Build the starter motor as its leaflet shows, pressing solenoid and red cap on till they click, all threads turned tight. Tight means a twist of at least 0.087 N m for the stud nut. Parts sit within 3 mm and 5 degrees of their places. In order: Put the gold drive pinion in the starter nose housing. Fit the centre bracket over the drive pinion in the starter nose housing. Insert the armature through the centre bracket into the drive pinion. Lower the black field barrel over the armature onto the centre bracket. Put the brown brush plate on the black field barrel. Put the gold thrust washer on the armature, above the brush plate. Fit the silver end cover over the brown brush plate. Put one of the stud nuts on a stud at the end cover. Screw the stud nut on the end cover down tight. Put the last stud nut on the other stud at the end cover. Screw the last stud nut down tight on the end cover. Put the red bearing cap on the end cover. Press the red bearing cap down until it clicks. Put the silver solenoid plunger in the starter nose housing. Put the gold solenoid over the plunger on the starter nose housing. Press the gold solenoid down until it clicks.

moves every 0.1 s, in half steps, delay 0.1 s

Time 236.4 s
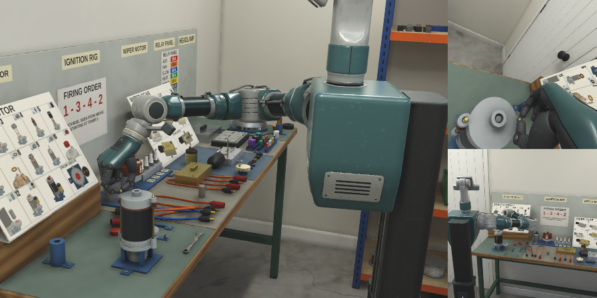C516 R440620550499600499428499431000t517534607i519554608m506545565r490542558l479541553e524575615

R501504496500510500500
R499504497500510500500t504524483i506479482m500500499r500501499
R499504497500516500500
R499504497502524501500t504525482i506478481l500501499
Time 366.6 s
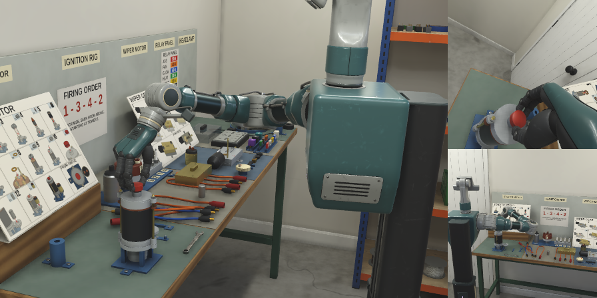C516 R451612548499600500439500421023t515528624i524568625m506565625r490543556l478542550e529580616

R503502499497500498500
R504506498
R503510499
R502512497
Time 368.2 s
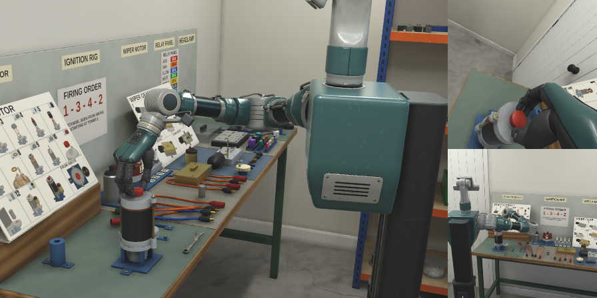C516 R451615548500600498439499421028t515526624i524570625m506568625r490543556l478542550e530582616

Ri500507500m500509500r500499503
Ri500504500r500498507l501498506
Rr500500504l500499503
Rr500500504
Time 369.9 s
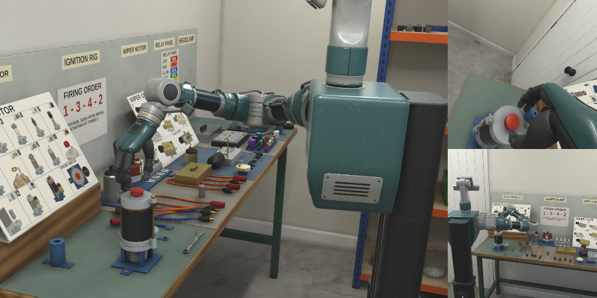C516 R451609548500600498439499421047t524520625i524584626m506581626r490540567l479539560e529580616

Rt548557469i503556476m499560488r494551554l493523540
Rt520565457i502544474m498557476r493595531l483566536
Rt493553461i500521484m498535478r495588500l480580509
Rt485530477i500506493m499515487r499550482l485558486
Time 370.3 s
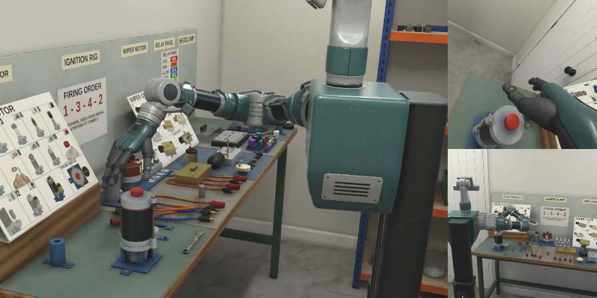C516 R451609548500600498439499421038t569591583i527640601m504648608r483624614l463598603e529580616

Rt493509493i498498502m500503497
Rt497494506i493478518m499479515r500494504l498503496
Rt493479513i490445528m499432520r502457516l502483511
Rt482465512i493420521m501402488r505414497l512441512
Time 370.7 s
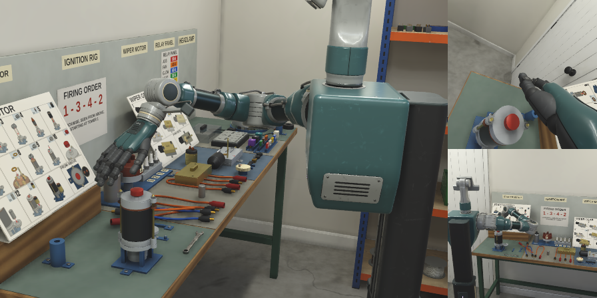C516 R451609548500600498439499421012t557593583i519617619m503623622r484623614l458615592e529580616

Rt470457501i498435507m503422458r506417460l519424481
Rt472464494i500464498m502462453r505450451l515442460
Rt481478495l510479462
Rt491490496m500498491
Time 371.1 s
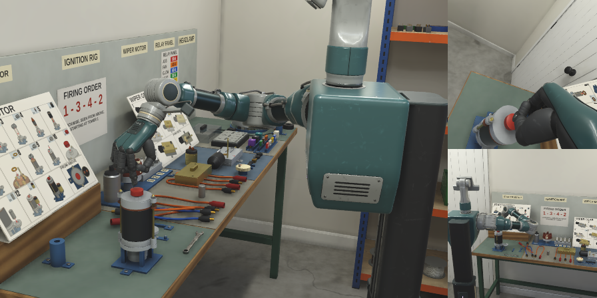C516 R451609548500600498439499421000t526548584i516554626m506544577r490540573l477538565e529580616

Rt497497499i500498499r500500494l501500495
R501500498496500502500t498498498i501497499
R501498498491500506500i501496499
R501496498488502511500
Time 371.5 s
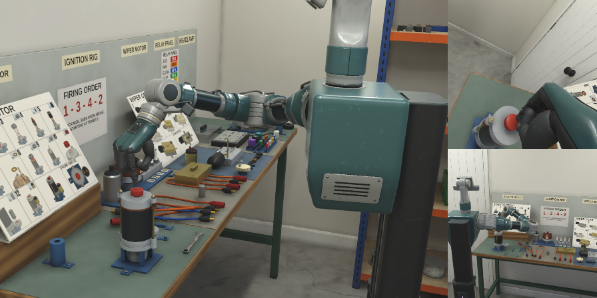C516 R451609548499600495439496421000t522545581i517551625m506544574r490540567l478538560e531580616

R503496499483502515500r500500499
R503502499481500516500
R501512498484500516500
R501518496489500509500
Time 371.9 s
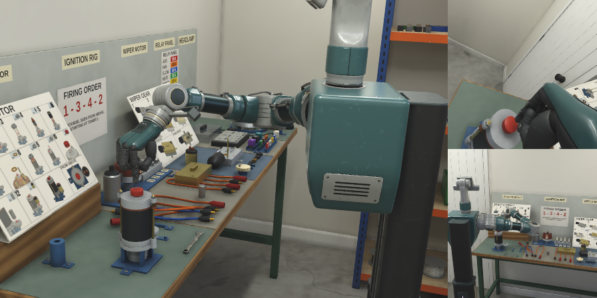C516 R451610548488598483440479423000t521545581i517548625m506544574r490540566l478538560e538581619

R502520497495500504500
R501518498
R501518498
R501520498
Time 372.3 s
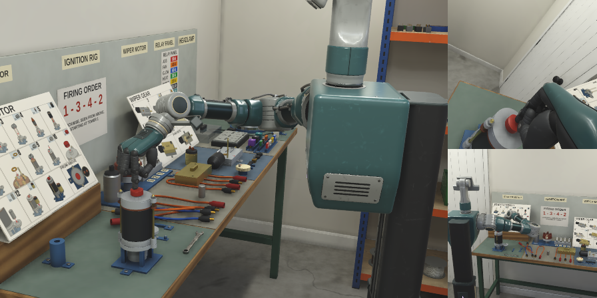C516 R451613547486597481441476423000t521545581i517548625m506544574r490540566l478538560e540582619

R501524498
R503526499
R503528499
Ri499500500
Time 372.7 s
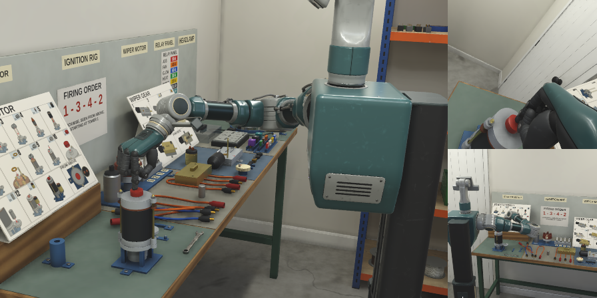C516 R451613547485597480441475424000t521545581i517548625m506544574r490540566l478538560e540582619

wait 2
R501532498
R501536498i500499500
R501538498
hold
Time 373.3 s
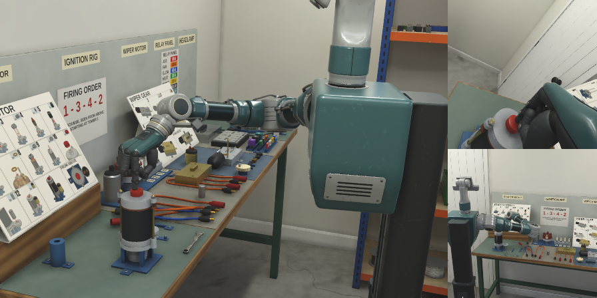C516 R451613547484597479441474424000t521545581i517548624m506544574r490540566l478538560e540583619

hold
R503544499
R503548499
hold
hold
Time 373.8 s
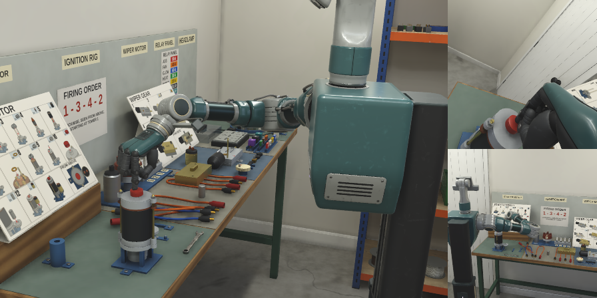C516 R451613547483596479441473424000t521545581i517548624m506544574r490540566l478538560e540583619

R501554498
R503558499
R503560499i499501500
hold
hold
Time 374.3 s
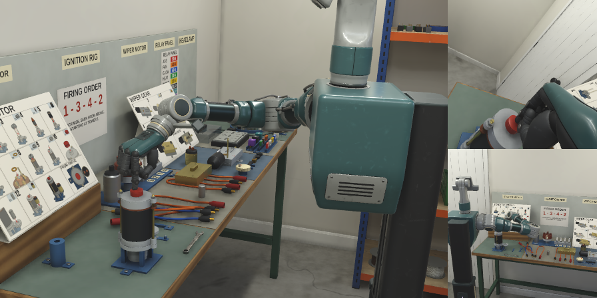C516 R451613547483596478441472424000t521545581i517547624m506544574r490540566l478538560e540583619

R503544499i500499500
R503528499
R503510499
R503492499i499500500
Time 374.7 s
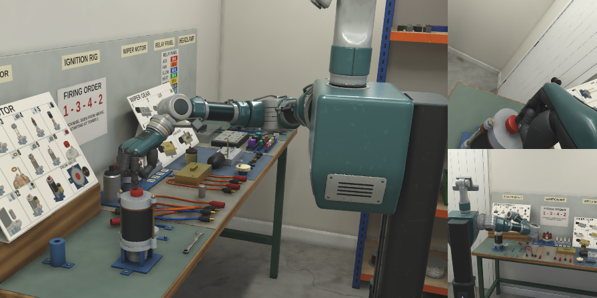C516 R451613547485597479441475424000t521545581i517548625m506544574r490540566l478538560e540583619

R502472497e495482504
R503454495
R505450496i500501500
R505458496i500499500
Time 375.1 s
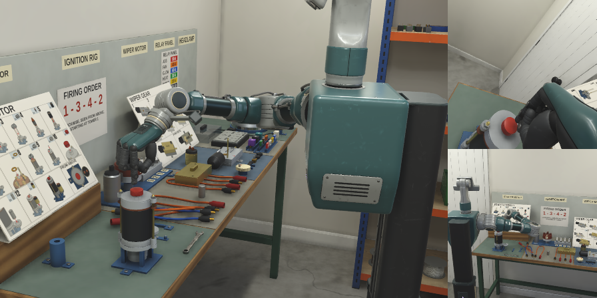C516 R451607548487597481441477423000t521544581i517548625m506544574r490540566l478538560e538580619

R502476497i500501500
Ri500501500
hold
hold
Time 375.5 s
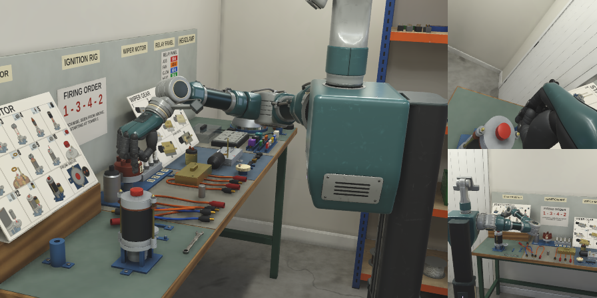C516 R451603548487597481440477423000t521544581i517548624m506544574r490540566l478538560e538579619

hold
hold
hold
R502502497
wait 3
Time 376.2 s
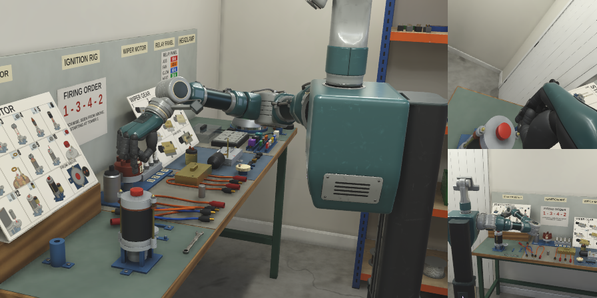C516 R451603548487597481441477423000t521544581i517548624m506544574r490540566l478538560e538579619

R502518504
R503536509
R506544509
R504540505
R503532499
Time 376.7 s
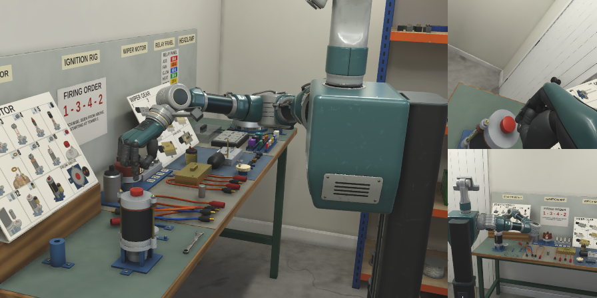C516 R451610550487597481441477423000t521544581i517548624m506544574r490540566l478538560e541581620

R502522497
R502516497i499503501
R502522497
R501530498
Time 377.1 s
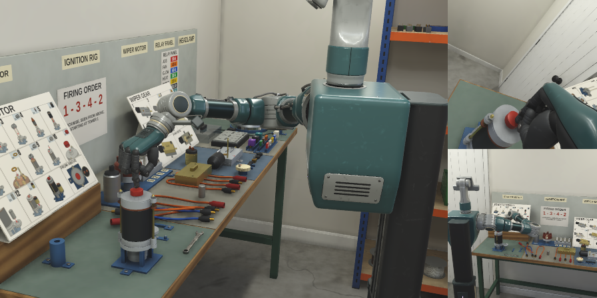C516 R451613550486597480441476423000t521544581i517547624m506544574r490540566l478538560e541581619

R501534498
R503542499i499503501
R503546499
R503548499i499504501
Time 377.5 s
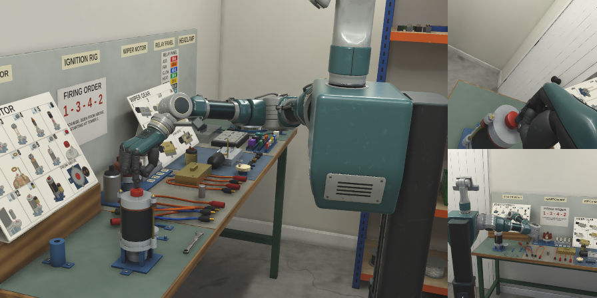C516 R451613549484597479441474424000t521544581i517546624m506544574r490540566l478538560e541582619

hold
Ri499505502
Ri499507502
R503546499i500502501
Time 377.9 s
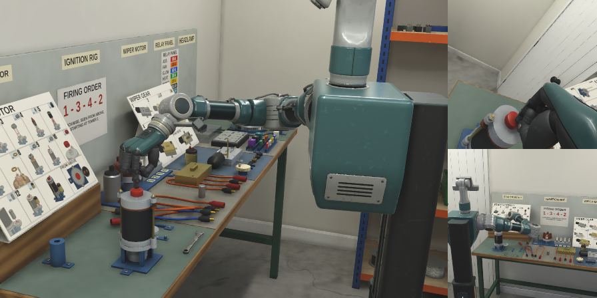C516 R451613549484596479441474424000t521544581i517546624m506544574r490540566l478538560e541582619

R501534498i499504501
R501520498i499506502
R501504498i500499500
R501488498i499503501
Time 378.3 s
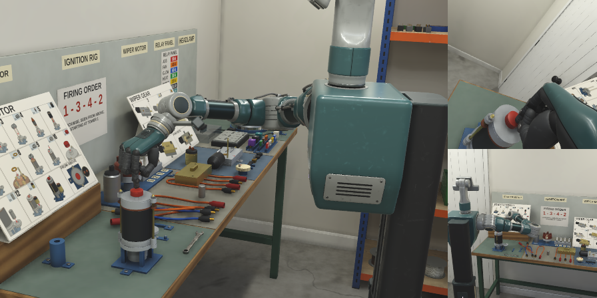C516 R451613550486597480441476423000t521544581i517548624m506544574r490540566l478538560e541582619

R501470496i501497499
R502452494i500498500
R506454495i500499500
R504464498
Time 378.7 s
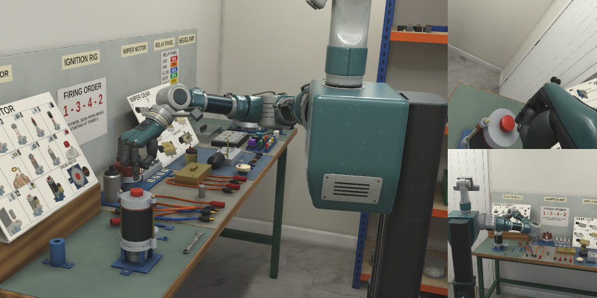C516 R451606550486597481441477423000t521544581i517547624m506544574r490540566l478538560e540580620

R503480499
Ri500501500
hold
Ri500500501
Ri500501501
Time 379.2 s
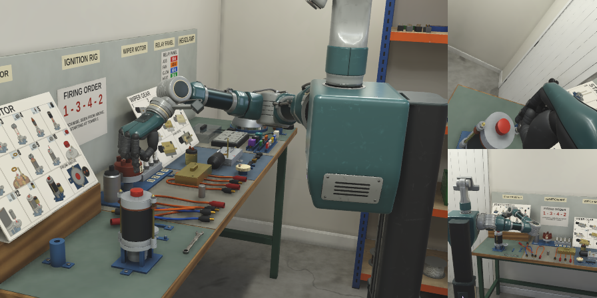C516 R451603550487597481440477423000t521544581i517548624m506544574r490540566l478538560e539579620

Rt499500507i499508502m500500504
Rt498491529i500527505m499504523
Rt495467542i502542503m499528544l500501500
Rt495449533i506545497m500552543l501501500
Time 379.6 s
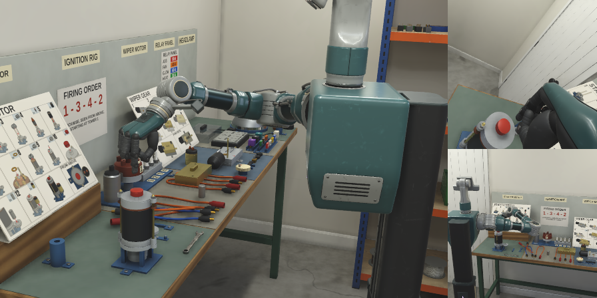C516 R451603550487597481440477423000t520541600i517566629m505544590r490540566l478538560e539579620

Rt496455514m501552525
Rt498472500i504517496m501537507
Rm501517500
hold
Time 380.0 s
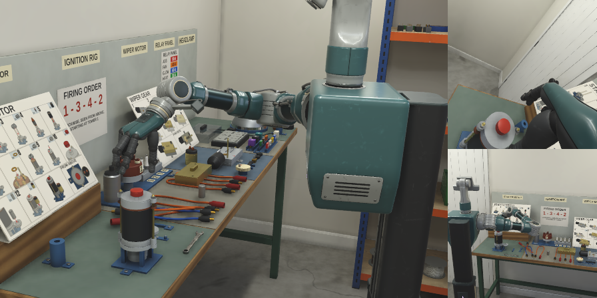C516 R451603550487597481440477423096t515490624i523602626m506602625r490540566l478539560e539579620

Rm500502500
Ri501501500
hold
R503500502t500508501i500496501m500495500
R510508521499506497500t500512502i500491501m500490500
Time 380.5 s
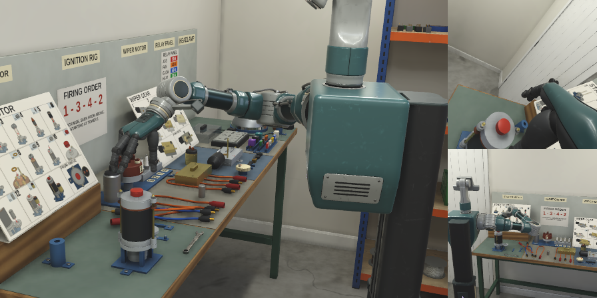C516 R451603550487597481441477423096t515490623i524603625m506605625r490540566l479539560e540579620

R518516544498510496500t500512501i500489500m500488500
R528524568497516493500t500512500m500488500
R533530586496518492500t500510500i500492499m500488500
R536532593496520492500t500511500i500489500m500488500
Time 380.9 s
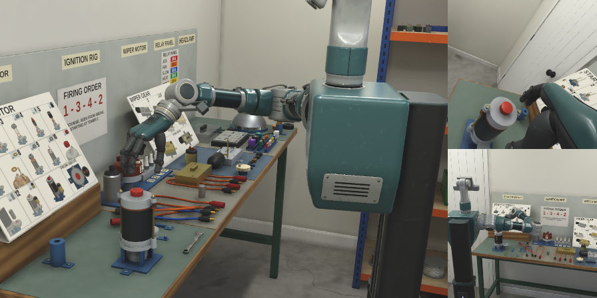C516 R456608564489597480432478430069t515506625i524591625m506589625r490540566l479539560e552574623

R535534594496520492500t500512500i500488500m500488500
R533534593497522491500t500499500i500498500m500498500
R535534594497522491500t501505500i500498500m500498500r500500499l500500499
R536534595497520491500t500501500i500497500m500497500r500501500l501500500
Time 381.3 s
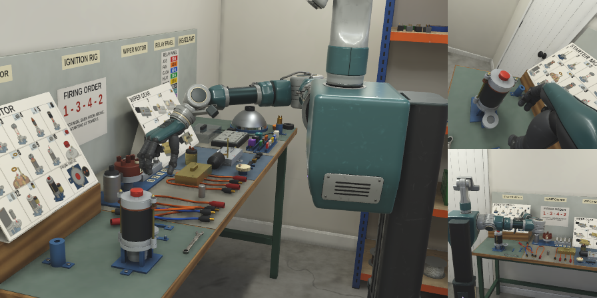C516 R463616584492597478421481442055t515512625i524582625m506581625r490540566l478539560e565563625

R536534595497520491500i500495500m500495500r500500501
R535534594496520492500i500499500m500499500r500500501
R535534594496522492500t501508499i500497500m500497499r500500499l500500499
R536532595497522491500t500503500i500498500m500499500r499500500l499500500
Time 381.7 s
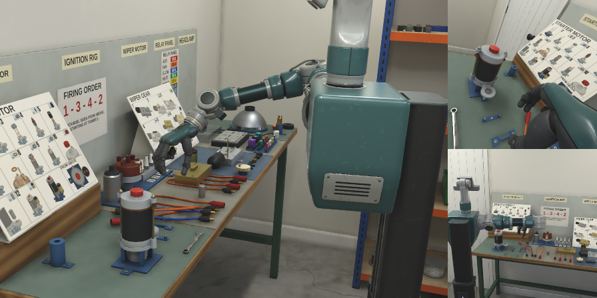C516 R470624605495597476412485456046t515516625i524578625m506577625r490540566l479539560e570554625

R537532594497520491500t500505499i500496499m500496499r500500499l500500499
R535532594497520491500t500498500i500499500m500500501r500500501l500500501
R535534594497520491500l501500500
R536534595497520491500
